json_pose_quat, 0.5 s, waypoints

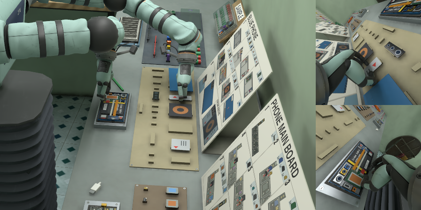R 360 38 33, 1 7 -100, -17 -98 -7, 9, tips 14 26 90, 14 58 94, 6 37 62. L 593 100 7, 0 1 -100, -3 100 1, 11, tips 14 -23 90, 15 -56 92, 5 -37 56. Base. Camera 530 -1356 853, -1 86 -52, 100 4 5
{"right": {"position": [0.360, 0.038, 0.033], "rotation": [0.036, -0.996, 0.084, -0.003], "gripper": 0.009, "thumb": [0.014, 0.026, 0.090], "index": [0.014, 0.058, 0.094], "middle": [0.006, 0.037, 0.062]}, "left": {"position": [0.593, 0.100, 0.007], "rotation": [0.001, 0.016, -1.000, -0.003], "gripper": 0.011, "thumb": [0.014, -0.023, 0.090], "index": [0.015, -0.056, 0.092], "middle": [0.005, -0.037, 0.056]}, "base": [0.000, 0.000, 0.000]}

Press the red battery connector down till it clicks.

{"right": {"position": [0.359, 0.034, 0.034], "rotation": [0.027, -0.996, 0.085, -0.004], "gripper": 0.006, "index": [0.015, 0.053, 0.092]}, "left": {"position": [0.593, 0.100, 0.006], "gripper": 0.000, "thumb": [0.014, -0.025, 0.089], "index": [0.015, -0.051, 0.090]}}
